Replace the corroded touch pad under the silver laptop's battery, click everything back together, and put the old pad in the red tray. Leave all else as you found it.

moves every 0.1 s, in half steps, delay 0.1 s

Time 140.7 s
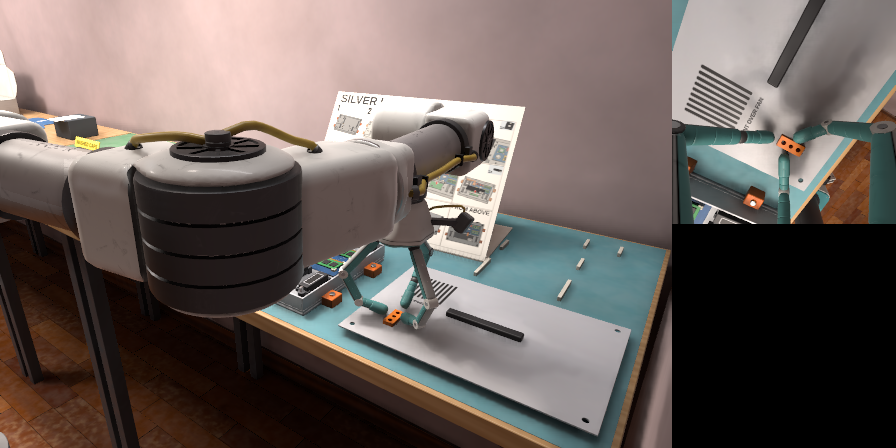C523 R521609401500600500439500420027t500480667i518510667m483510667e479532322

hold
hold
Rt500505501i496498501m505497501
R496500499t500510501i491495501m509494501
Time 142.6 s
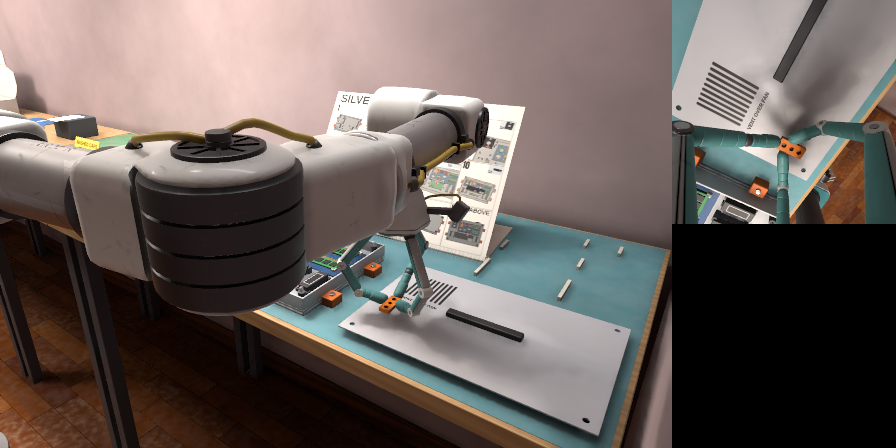C523 R519602404500600500439500421014t500489665i513506667m487506667e480532323

R422464581
R411480594
R405492602t500501500
R403496604
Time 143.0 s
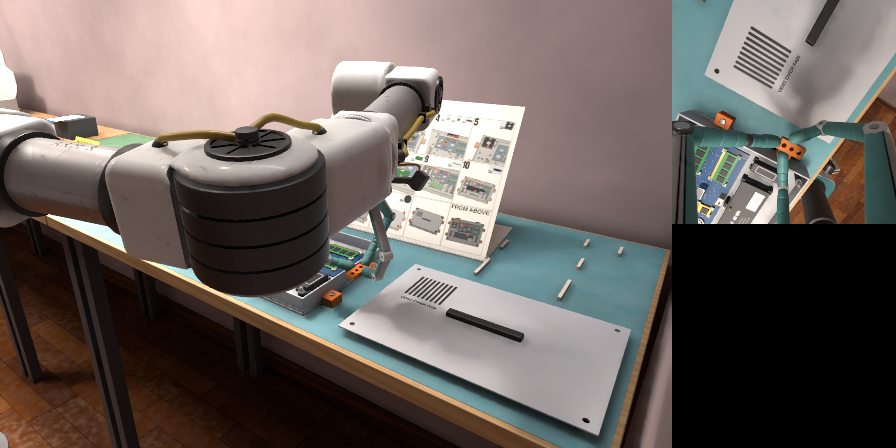C523 R505598419500600500439500420014t500488665i513506667m487506667e484534333

R403496602e529510587
R400498601e527508588
R404500600
R409506594
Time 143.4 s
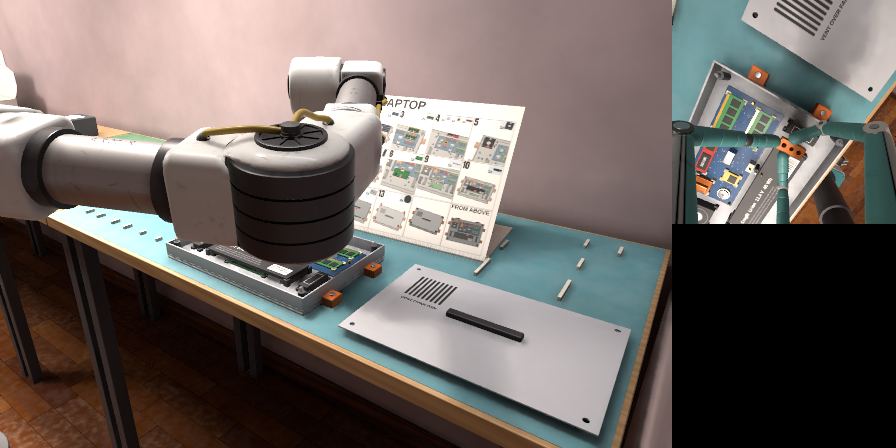C523 R488598437500600500439500421014t500488665i513506667m487506667e489535349

R426514579
R442520556i491499496
R465522532
R481518515
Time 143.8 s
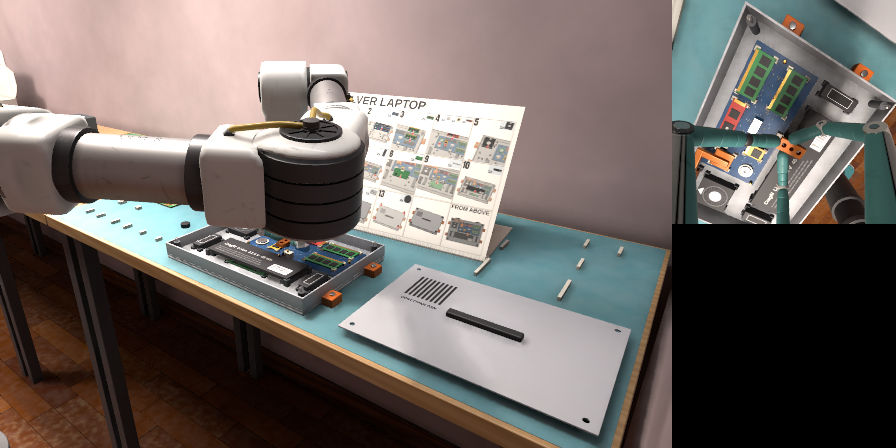C523 R477601448500600500439500421014t500488665i513506667m487506667e491538361

R493510504m509498496
hold
hold
hold
R498500501500496500500
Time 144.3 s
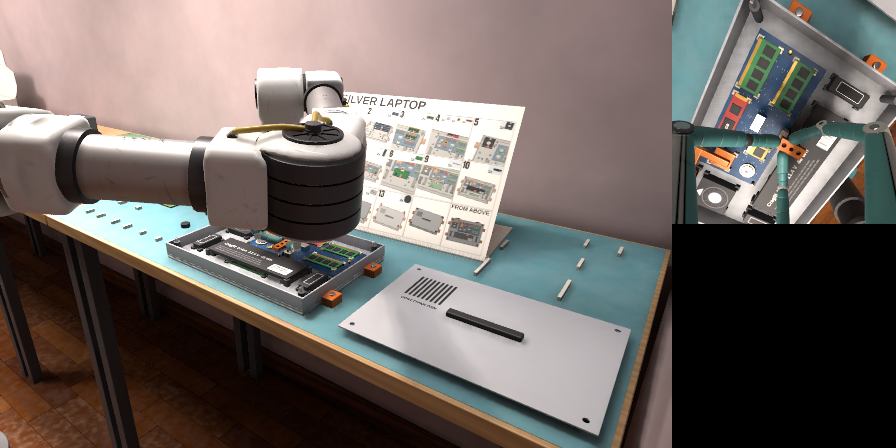C523 R477603449500600500439500421014t500488665i513506667m487506667e491539362

R501504502500494500500
R501510502
R500516500500496500500
R498516501
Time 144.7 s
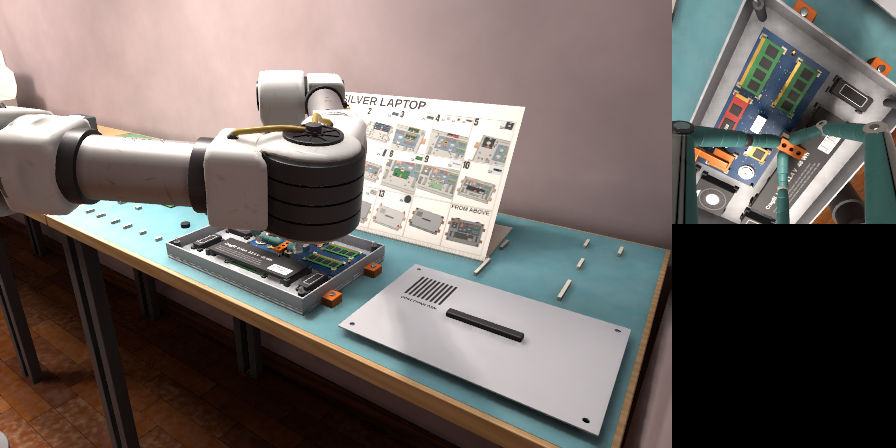C523 R477605449500600500442500419014t500488665i513506667m487506667e491539362

R498512501t500501500
Rm509499496
hold
hold
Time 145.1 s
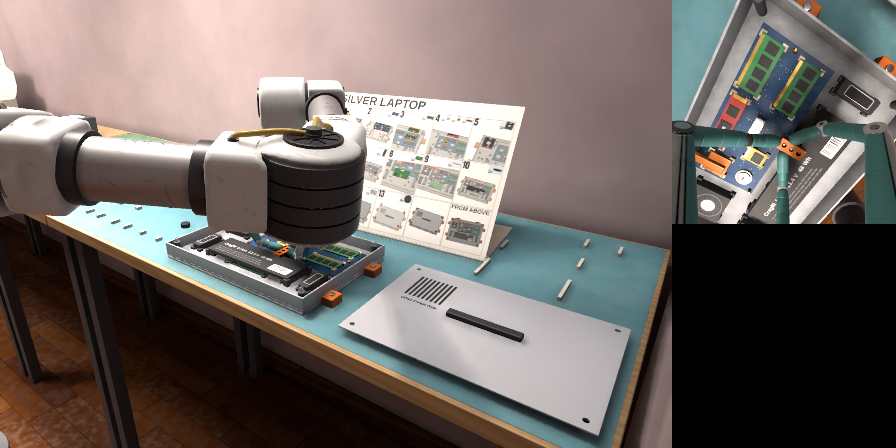C523 R477606449500600500442500418014t500488665i513507667m486506667e491540362

R498498499i496499498m505499498
R498496499t500499500i500499500m500499500
Ri501500500m499500500
Rt500498500i502501500m498501500
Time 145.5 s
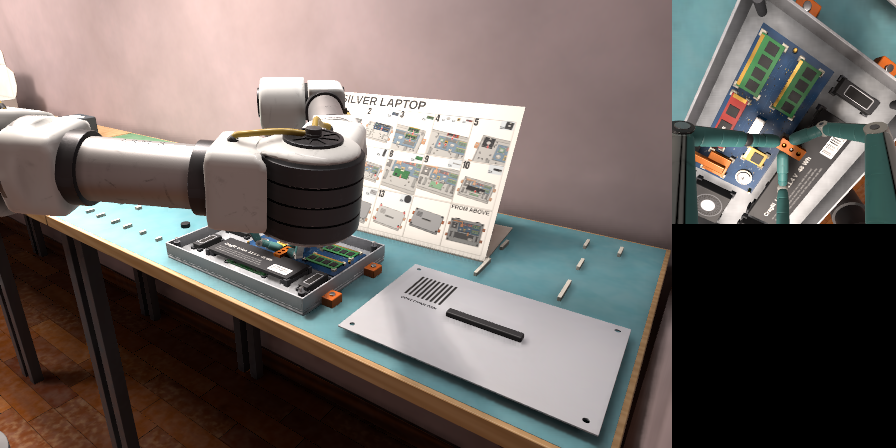C523 R477606449500600500442500419015t500487666i513507667m486506667e491540362

R498494501t500498500i502502500m498502500
R496492499t500497500i503502500m498502500
R493488496t500495501i503502500m498503500
R490484492t500495501
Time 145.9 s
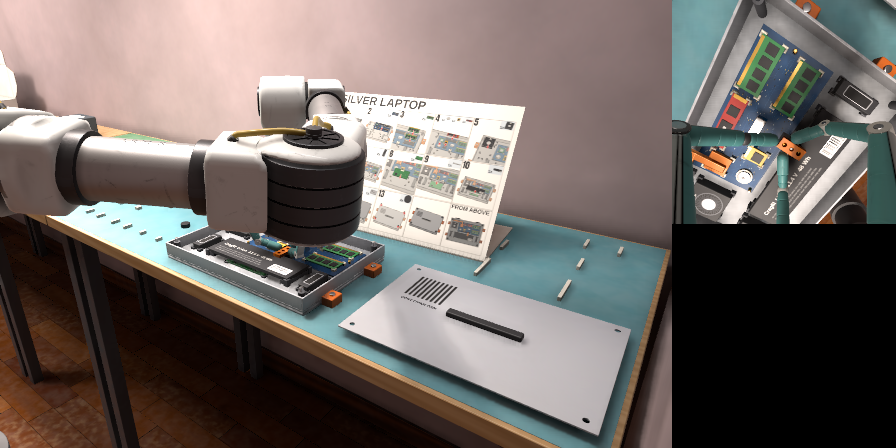C523 R477605449500600500442500418022t500484666i516509667m483508667e491539362

R489484488t500496501
R486488487t500498501i501501501
hold
hold
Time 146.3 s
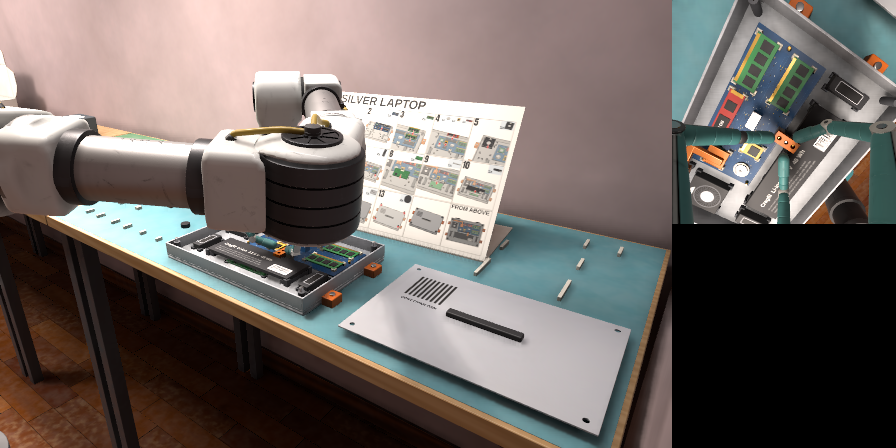C523 R476604447500600500442500418027t500480667i518510668m483510667e491539360

hold
R498498499
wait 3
Rt500505500i495497500m505498500
Rt500510500i491495500m509495500
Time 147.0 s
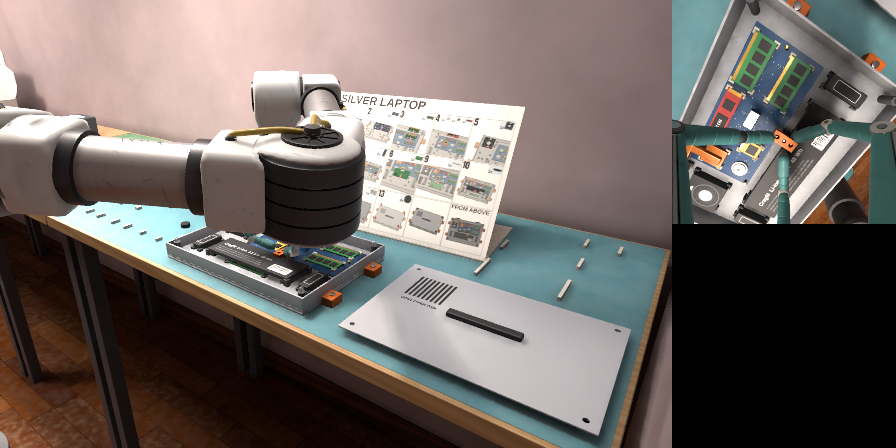C523 R475604447500600500442500418026t500481667i517510668m483509667e491539360

Rt500506497i492496496m507496497
Rt500501500i499500500m501500500
Rt500502501i498499501m501499501
Rt500509496i490494495m510494495
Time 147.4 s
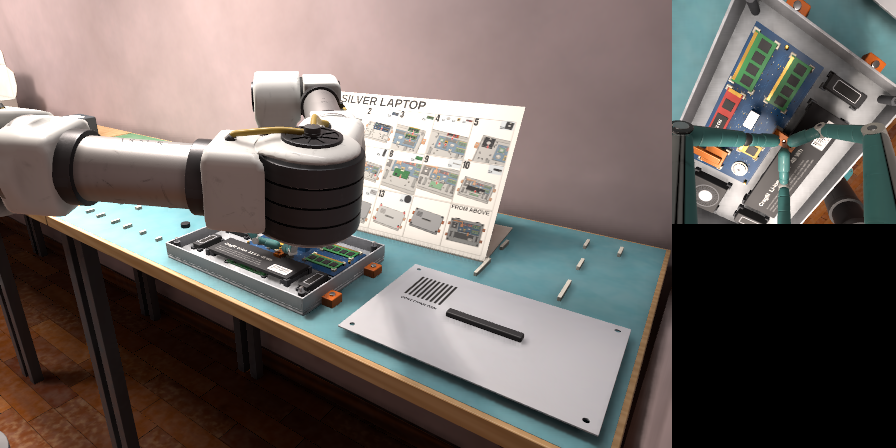C523 R475604447500600500442500418013t500487667i511507667m489507667e491539360

Rt500501501i499499501m501499501
Rt500503498i496497498m504498498
R496498499t500498503i503502503m497502503
R493500498
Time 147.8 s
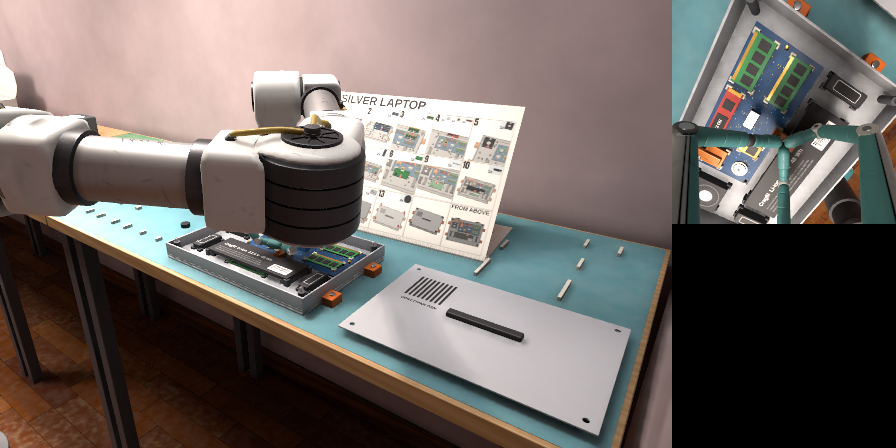C523 R475604447500600500442500418002t500492666i506503666m494503666e491539360

R493506496t500498502
R495512495
R497516497
R497522497
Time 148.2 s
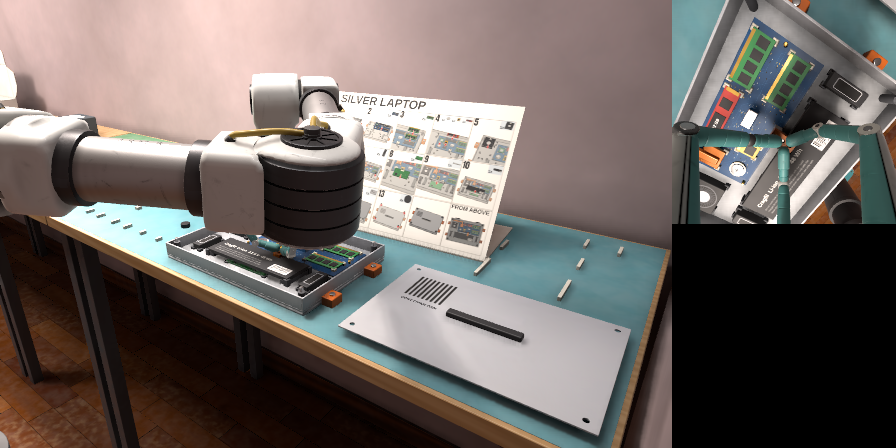C523 R475605447500600501442500419006t500491666i508505667m492505667e491539359

R497526497
R497528497
R497528497t500500501i498499500m502499500
Rt500503500i494496498m506497498
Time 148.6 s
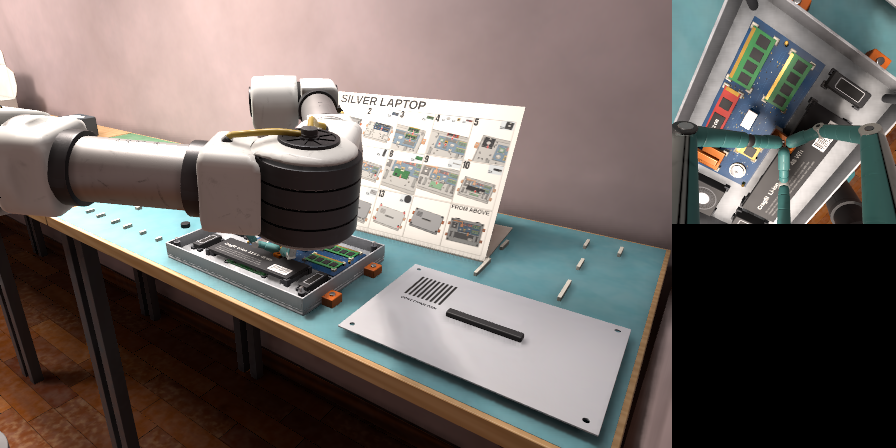C523 R475605447500600501442501419006t500491664i508505665m492505665e491540359

Rt500507497i489494495m511494495
Rt500511495i487492493m514492493
Rt500507497i489494495m511494495
Rt500505499i491496497m509495497
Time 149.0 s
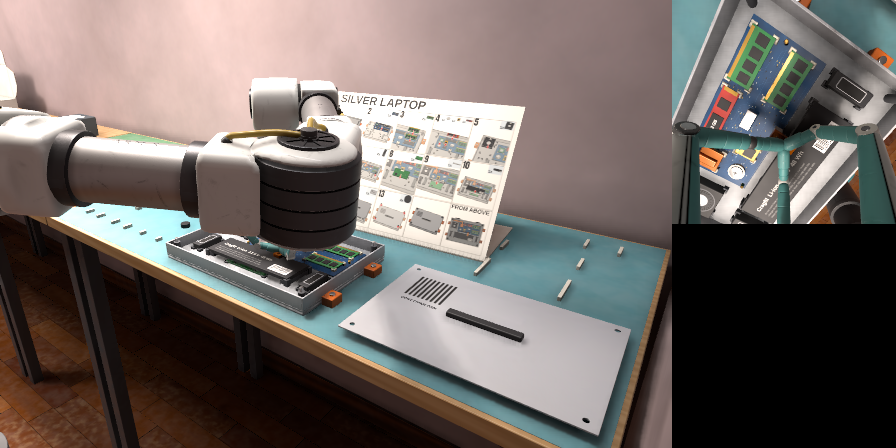C523 R475606447500600501442500419000t500495661i505502662m495502662e491540359

R499514496t500502500i494497499m507497499
R500506494t500494503i502502502m498502502
R510488489t500485506i511507505m489507505
R522466480t500483506i515509505m485509505
R539450467t500484505i513508504m485510504
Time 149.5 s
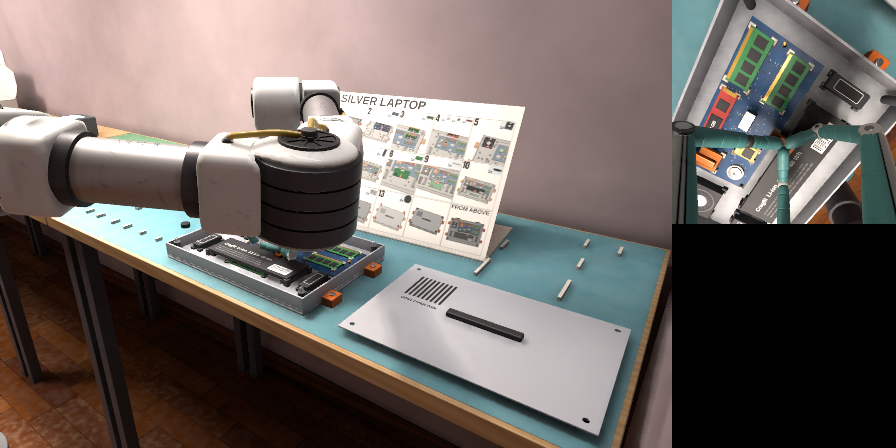C523 R477605445500600500442500419020t500482666i514508666m486508666e491539358

R558448454m493505501
R575460441t500499500m498501500
R591478430500502500500m501499500e484480424
R599490427
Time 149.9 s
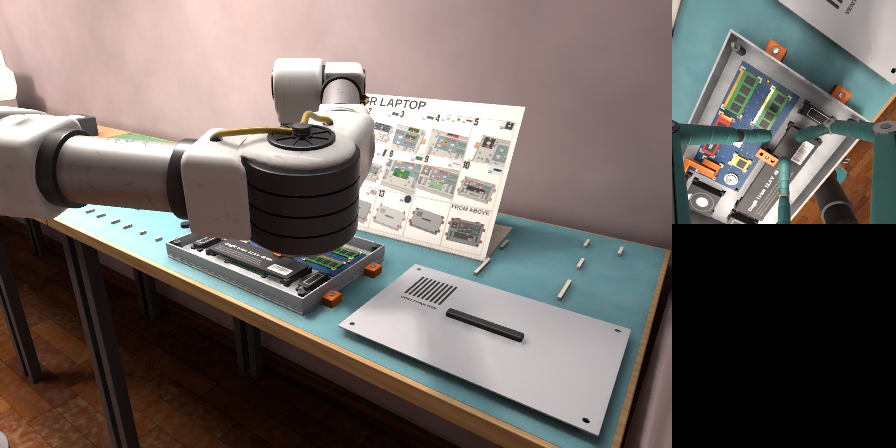C523 R489598436499600500442500419034t500476668i520512667m479512667e489536348

R604496423499502498500
R603498421499502498500
R603498421
R602498424
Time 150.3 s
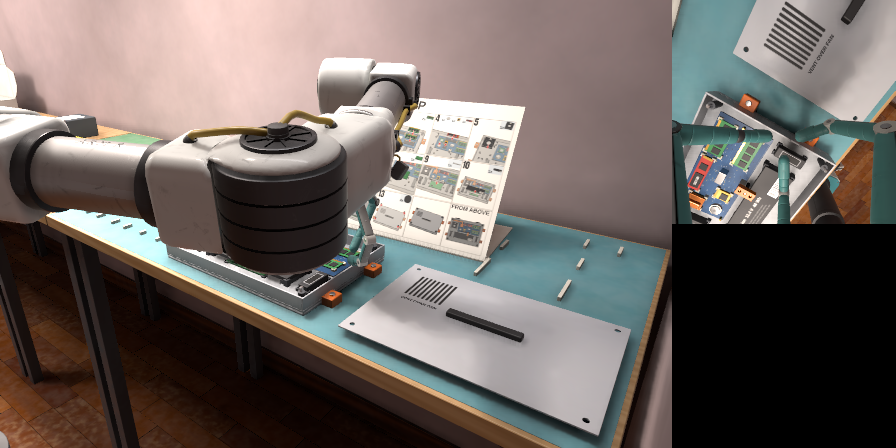C523 R508598423499600500441500419033t500477668i520512667m480511667e486534337

R602498424499502498500
R602498424
R604498423
R602498424
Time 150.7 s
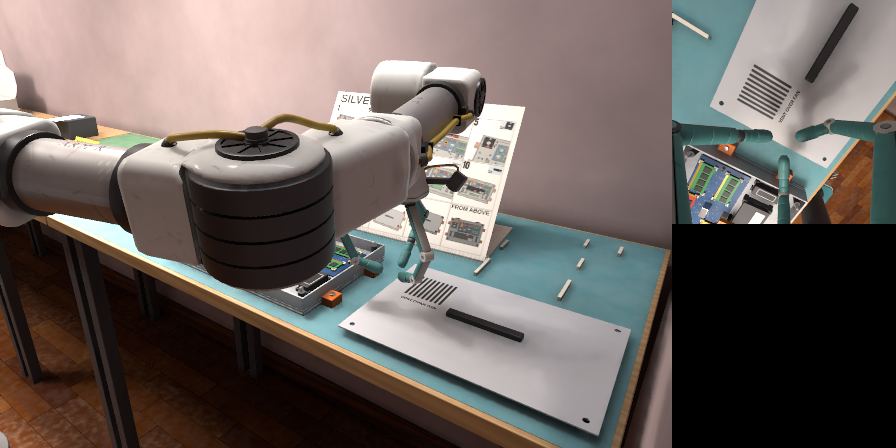C523 R526598410500600500440500420033t500477668i520512667m480511667e484533331

R602498424499502498500
R597504427
R586514434
R569526449
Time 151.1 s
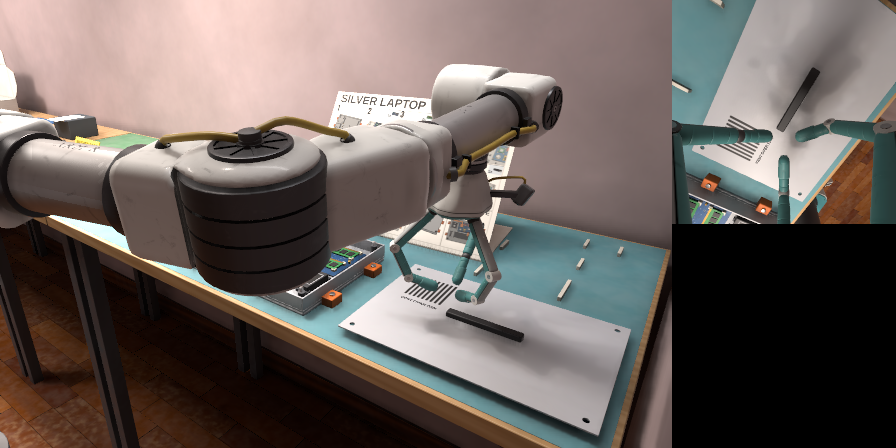C523 R543599397499600500440500420033t500477668i520512667m480511667e483533330

R547532465
R525530479
R510522491
R499512496
